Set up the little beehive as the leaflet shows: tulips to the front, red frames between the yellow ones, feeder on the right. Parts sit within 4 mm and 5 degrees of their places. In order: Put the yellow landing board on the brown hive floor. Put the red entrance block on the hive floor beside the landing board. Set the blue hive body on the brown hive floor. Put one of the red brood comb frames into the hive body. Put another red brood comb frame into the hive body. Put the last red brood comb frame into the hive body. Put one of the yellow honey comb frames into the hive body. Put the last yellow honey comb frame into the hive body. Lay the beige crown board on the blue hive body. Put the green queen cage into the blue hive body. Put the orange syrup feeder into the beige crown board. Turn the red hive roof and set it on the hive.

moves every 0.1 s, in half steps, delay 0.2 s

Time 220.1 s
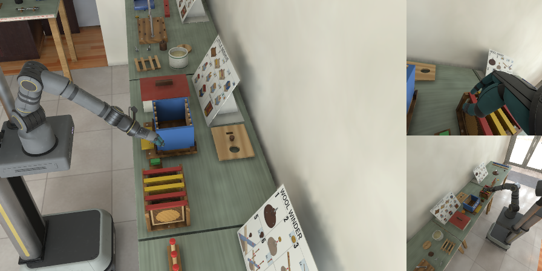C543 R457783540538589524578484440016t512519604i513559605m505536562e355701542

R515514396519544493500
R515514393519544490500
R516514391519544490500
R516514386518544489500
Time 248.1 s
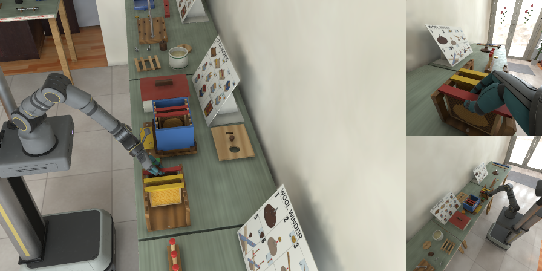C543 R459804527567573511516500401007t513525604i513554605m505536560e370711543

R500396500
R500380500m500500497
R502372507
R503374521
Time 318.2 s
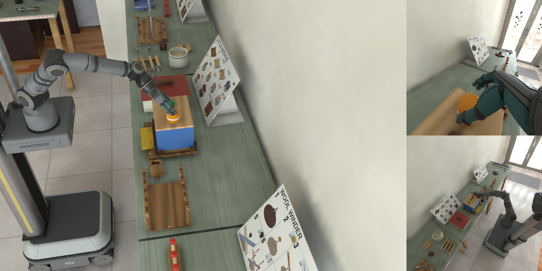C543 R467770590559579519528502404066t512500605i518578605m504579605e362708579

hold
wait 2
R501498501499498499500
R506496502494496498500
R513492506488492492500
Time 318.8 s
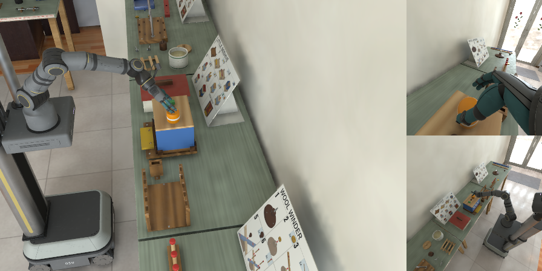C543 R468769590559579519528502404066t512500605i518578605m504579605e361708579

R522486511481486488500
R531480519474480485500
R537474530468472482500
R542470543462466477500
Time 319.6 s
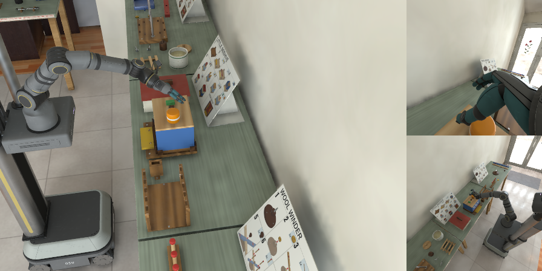C543 R477762598568572512549468419066t512500605i518578605m504579605e365710584

R524476639440432471500e514508544
R510486655434426471500e513510549
R493500668432422474500e513510549
R477518674428420476500e510510549
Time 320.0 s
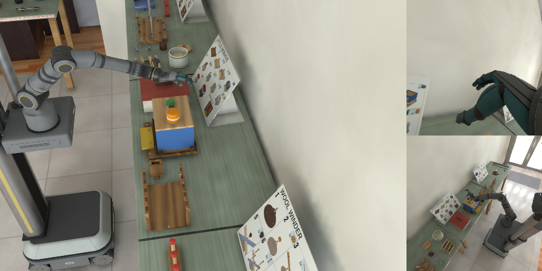C543 R483757619574565515564437456066t512500605i518578605m504579605e367711591

R460534675427418480500e509510550
R444552669422418482500e506512551
R432564656421422484500e503512551
R424576638421424484500e500512551
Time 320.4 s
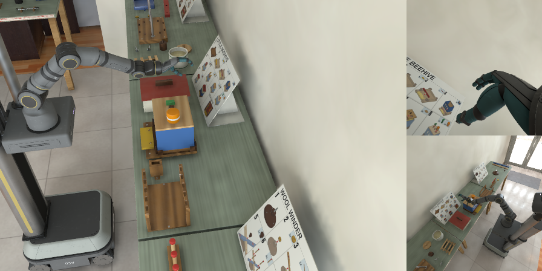C543 R479760648574563522561422516066t512500605i518578605m504579605e369713599

R421584617423430485500e499510550
R421588596424434486500e496510547
R425586575427440486500e494508543
R433580555430446486500e493508542
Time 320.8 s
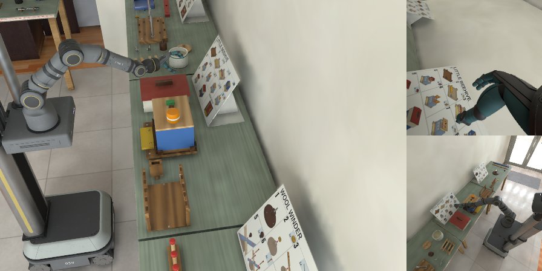C543 R467773671570567524535438570066t512500605i518578605m504579605e368715608

R441572539435452486500e491506537
R451564526441458485500e492506533
R460554518449464485500e492506527
R469542510458472487500e492504525
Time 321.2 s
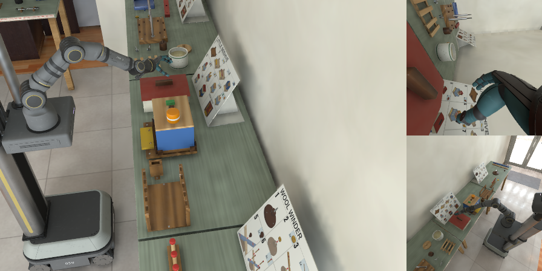C543 R456786680570569518505471595066t512500605i518578605m504579605e367716615

R476532506467478489500
R483522501475484492500
R489514501484490494500
hold
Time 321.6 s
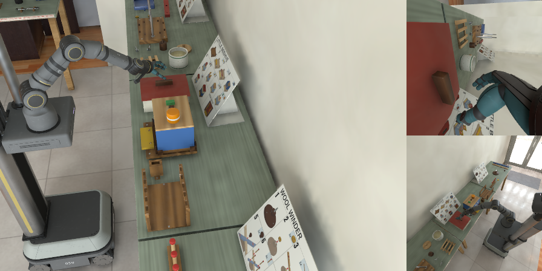C543 R450793682573567513487495599066t512500605i518578605m504579605e366717618

R499502499497498500500
hold
hold
hold
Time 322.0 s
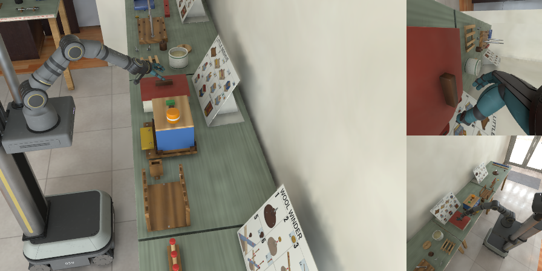C543 R449795682574567512484500599066t512500605i518578605m504579605e366717618

hold
R501514499t500505500i500494500m500494500
R500530497t500510500i500488500m500489500
R500544497t500511500i500488500m500488500
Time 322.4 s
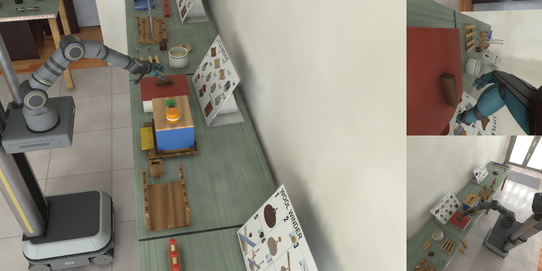C543 R449795682573567512484500599064t513501605i518577605m504578605e366717619

R499548499t500509500i500495500m500495500
R500542500t500503500i500497500m500495500
R500532500t500503500
R501520499t500501500i500497500m500499500
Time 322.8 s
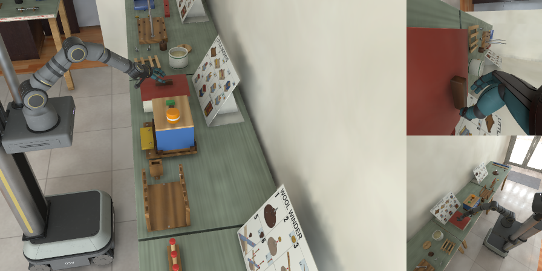C543 R449803682573567512484500599042t513512605i518566605m504567605e368721620

Rt500507499i500494500m500498500
Rt500502500i500499500m500499500
Rt500499500i500502500
Rt500498500i500503500
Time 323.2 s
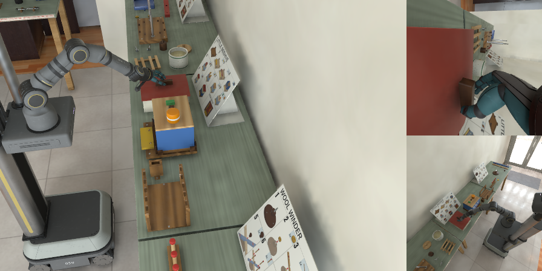C543 R450805682573567512484500599034t513516604i518562605m504564605e369722621

Rm500501500
Rt500505500i500495500m500495500
Ri500495500
Rt500505500i500495500m500495500
Rt500505500i500495500m500495500
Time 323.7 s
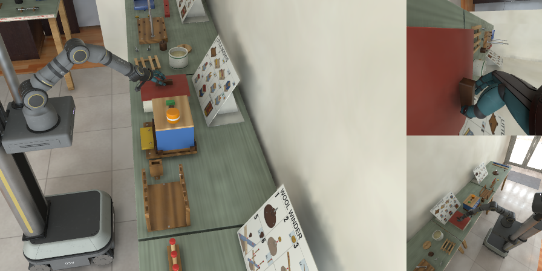C543 R450805682573567512484500599033t513516605i518562605m504562605e369722621

Rt500504500i500495500m500495500
Rt500504500i500495500m500495500
Rt500504500i500495500m500495500
Rt500504500i500495500m500495500
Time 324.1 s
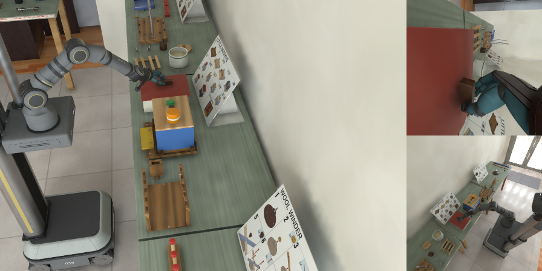C543 R450805682573567512484500599022t513522605i518556605m504556605e369722621

Rt500499500i500495500m500495500
Rt500499500i500494500m499500500
Rt501508498i500496499m500498499
Rt501517495i500493497m500496498
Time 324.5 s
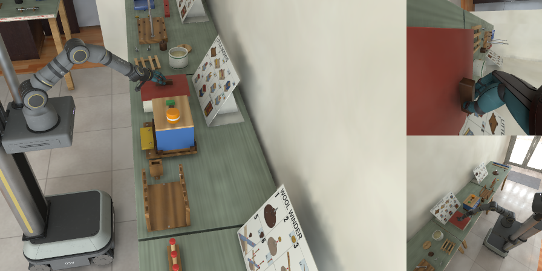C543 R449805683573567512484500599016t513522605i518551606m504551606e369722621

Rt502522493i499490495m500494497
Ri499489495
Ri499488495m500493497
hold
R499486499
R499466499
R500438500500508500500
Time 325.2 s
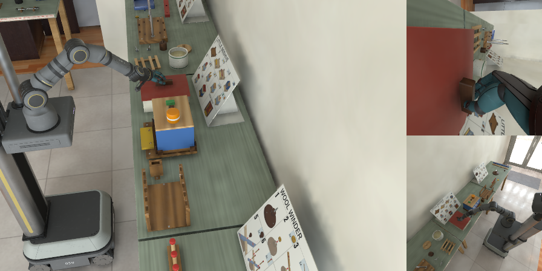C543 R450805682573567512484500599013t513525604i517550605m503551605e369722621

R499412501500520500500
R497396503500532500500
R497390503500542500500
R499394501500546500500
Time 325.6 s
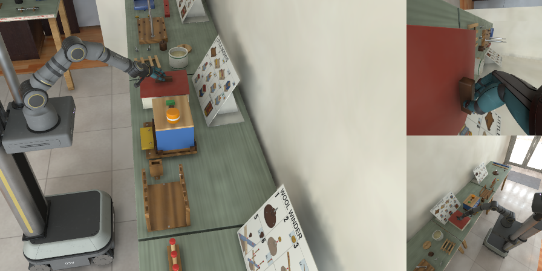C543 R450796683574567507490500600013t514525605i518550605m503550605e364716619

R499402501500548500500
R497408503500548500500
R499410504501548499500
R499412504501550499500t499519493
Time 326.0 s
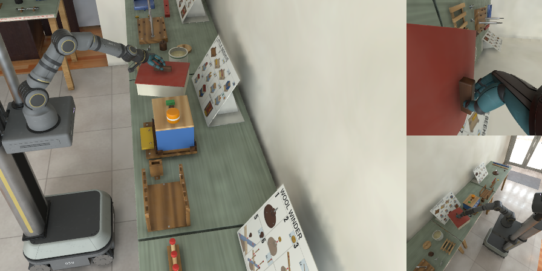C543 R450780683573567488516500599013t514525605i518551605m503550605e355709622

R500414503501550499500
R503418497500550500500
R505420491499548499500
R507424483499548499500
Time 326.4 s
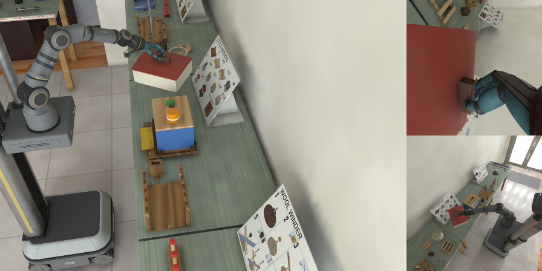C543 R449766683567567468543500590013t514525604i518551605m503550605e350709626

R508430473499548499500
R510436461500548500500
R512444450500548500500
R516452439500548500500
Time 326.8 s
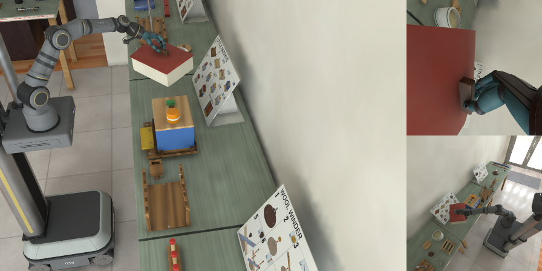C543 R450754679555567450567500575013t514525604i518551605m503550605e351712630

R518462431499548499500
R519470424499550499500
R519476418499550499500
R521482409500550500500
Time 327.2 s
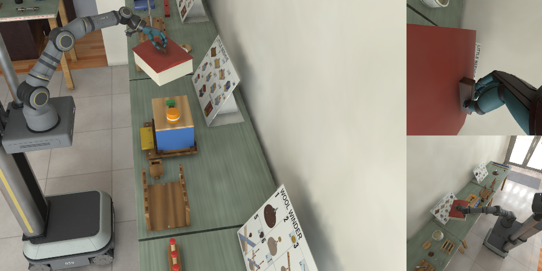C543 R453746669539567437585500553013t514525604i518551605m503550605e354716632

R524486401500548500500
R526490389500542500500
R526490377499532499500
R526490368499520499500
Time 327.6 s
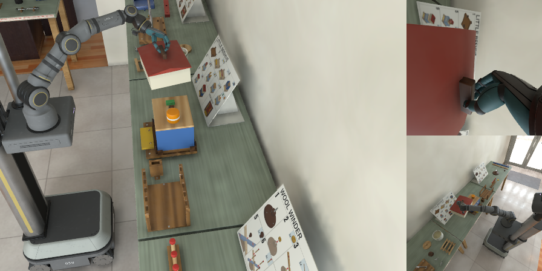C543 R456744654520567429596500527013t514525604i518551605m503550605e360720631

R525490362t498519493
R527490361
R525494360
R525502362
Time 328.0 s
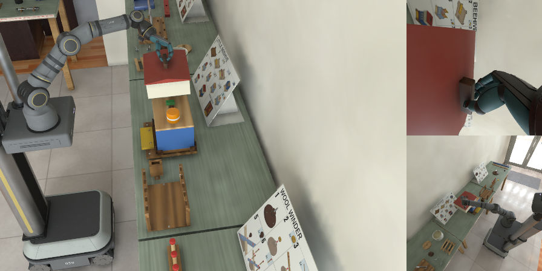C543 R460743632512566426599500516013t513525604i518551605m503551605e359713623

R523514371
R518534398
R510556437
R504568471
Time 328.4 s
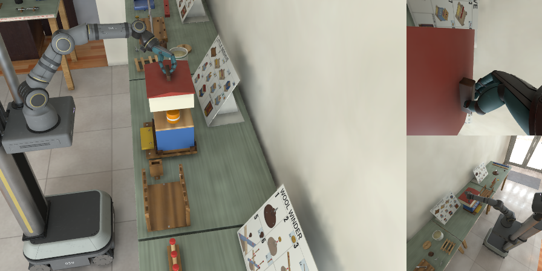C543 R465744610512566426599500516013t512526604i518551605m503551605e358708616

R501566493
R499548499
R499526499
hold
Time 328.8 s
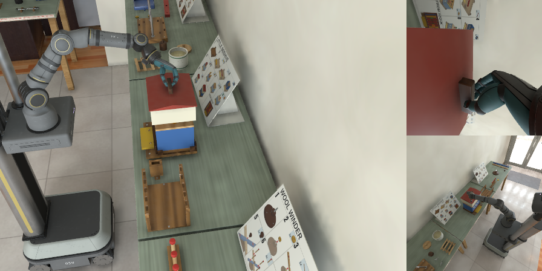C543 R466755604512566426599500516013t512526604i518551605m503551605e359709617

hold
hold
hold
hold
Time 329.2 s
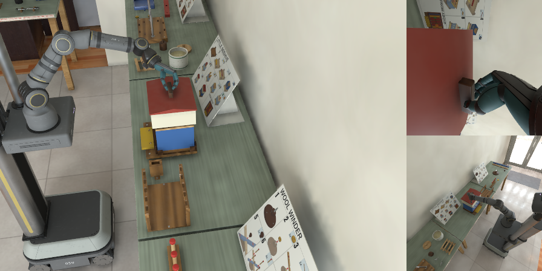C543 R466758604512566426599500516013t512526604i518551605m503551605e359710617

hold
hold
hold
R500498497
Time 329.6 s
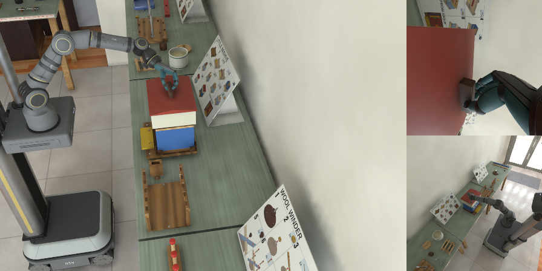C543 R466758604512566426599500516013t512526604i518551605m503551605e359710617

R501502496
R501510496
R500518497
R500526500
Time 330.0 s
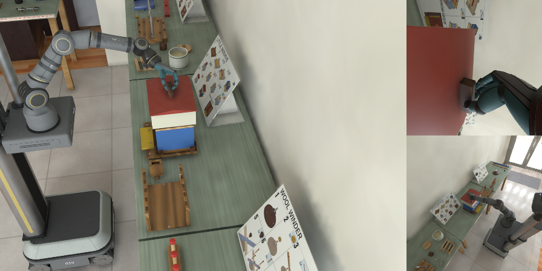C543 R466758604512566426599500516013t512526604i518551605m503551605e359710617

R500532500
R500530500
R499524499
hold
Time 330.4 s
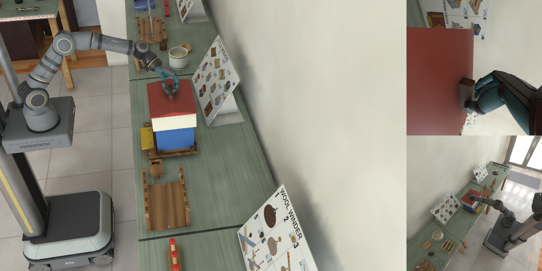C543 R466763604512566426599500516013t512526604i518551605m503551605e360711618

R499504499
hold
hold
hold
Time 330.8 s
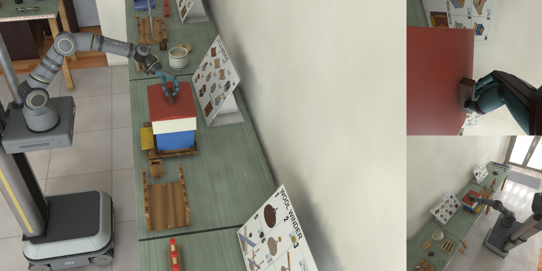C543 R466766604512566426599500516013t512526604i518551605m503551605e360712619

R500498497t500510497i500494498m500496498
Rt501500500i500499500m500499500
Rt500499500i500501500m500501500
Rt500499500i500502500m500502500
R499500499t499499500i500502500m500502500
Rt499498500i500503500m500503500
Rt500492500i500508500m500508500
Rt500494500
hold
